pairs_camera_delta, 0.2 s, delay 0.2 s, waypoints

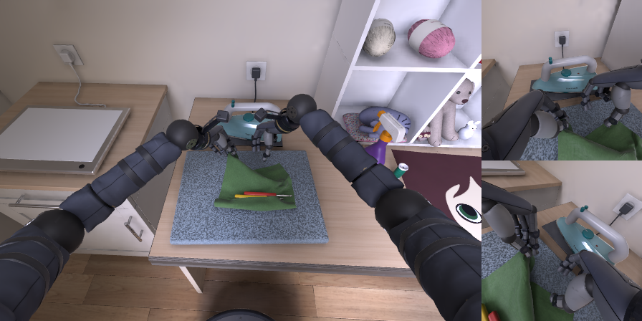R 65 -26 747, -18 82 54, -37 -56 74, 43, tips 15 18 125, 24 76 126, 6 76 126, -10 40 66, -22 39 60. L -26 -32 726, 55 56 62, 9 70 -70, 0, tips 15 -42 125, 21 -51 126, 5 -49 126, -13 -47 122, -28 -49 109. Base. Head 0 50. Camera 1378, 0 -64 -77

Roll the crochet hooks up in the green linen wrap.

R: position x=+6 y=-1 z=+6 rotation rx=+5.6 ry=-5.8 rz=-6.5 grip=+12 thumb thumb_x=+0 thumb_y=-7 thumb_z=+0 index index_x=+0 index_y=+7 index_z=+0 middle middle_x=+0 middle_y=+7 middle_z=+0 ring ring_x=+0 ring_y=+0 ring_z=+0 little little_x=+1 little_y=+0 little_z=+0 | L: position x=+0 y=+2 z=+9 rotation rx=-0.1 ry=-1.1 rz=+0.0 thumb thumb_x=+3 thumb_y=-21 thumb_z=-8 index index_x=-2 index_y=+14 index_z=-6 middle middle_x=+0 middle_y=+7 middle_z=-3 little little_x=+0 little_y=+0 little_z=+0 | base forward=+0 left=+0 turn_left=+0.0 | head pan=+0.0 tilt=-0.1
